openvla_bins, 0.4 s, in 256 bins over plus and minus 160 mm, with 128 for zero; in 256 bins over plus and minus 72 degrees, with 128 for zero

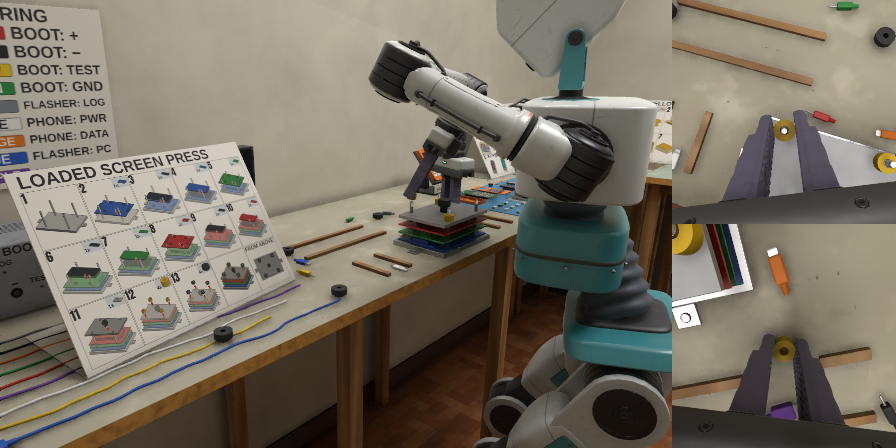R 313 -21 1382, 1 96 28, -41 -25 87, 21. L 178 -76 1182, -42 81 41, 36 -27 89, 21. Base. Camera 390, -1 -96 -28

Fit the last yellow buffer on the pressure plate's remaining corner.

128 128 128 128 128 128 32 128 131 128 128 128 129 32 128 128 128
